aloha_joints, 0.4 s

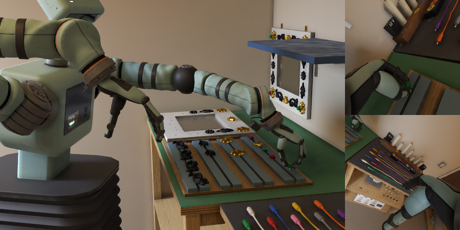R joints 56 133 -36 124 130 -60 41, 398 -396 262, 0 0 -100, 100 0 0, 81, tips 13 -10 103, 18 89 104, 3 90 105. L joints 94 25 -77 49 81 -68 69, 711 48 53, 0 0 -100, -100 3 0, 9, tips 13 -28 104, 20 -50 106, 6 -50 105. Torso joints 212. Base. Camera 638 -1148 495, -21 95 -24, 98 21 -3
[1.635, 0.437, -1.342, 0.863, 1.410, -1.183, 1.211, 0.12, 0.013, -0.028, 0.104, 0.020, -0.050, 0.106, 0.006, -0.050, 0.105, 0.980, 2.329, -0.633, 2.165, 2.262, -1.041, 0.711, 1.00, 0.013, -0.010, 0.103, 0.018, 0.089, 0.104, 0.003, 0.090, 0.105, 0.212, 0.000, 0.000, 0.000]

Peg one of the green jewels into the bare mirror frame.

[1.605, 0.739, -1.332, 1.251, 1.424, -1.318, 1.418, 0.00, 0.014, -0.034, 0.102, 0.019, -0.046, 0.104, 0.006, -0.047, 0.104, 0.979, 2.328, -0.632, 2.165, 2.261, -1.041, 0.711, 1.00, 0.013, -0.010, 0.103, 0.018, 0.089, 0.104, 0.003, 0.090, 0.105, 0.212, 0.000, 0.000, 0.000]
